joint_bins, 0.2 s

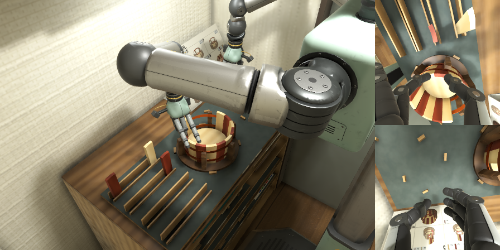R joints 98 39 -118 91 -66 6 53, 562 -262 199, 0 0 -100, 3 100 0, 24, tips 0 -22 145, 23 20 146, 0 20 146, -23 20 146. L joints 96 24 -118 93 -69 10 -42, 511 146 187, -11 4 -99, 94 -33 -12, 26, tips 0 22 145, 23 -103 129, 0 -21 146, -23 -103 129. Torso joints 929. Base. Camera -62 683 951, 51 -52 -68, -74 -67 -5

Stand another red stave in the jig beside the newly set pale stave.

128 128 128 128 128 128 127 49 128 128 128 128 128 128 128 128 128 128 128 128 125 153 130 127 128 126 150 52 128 128 128 128 128 128 128 128 128 128 128 128 129 128 128 128
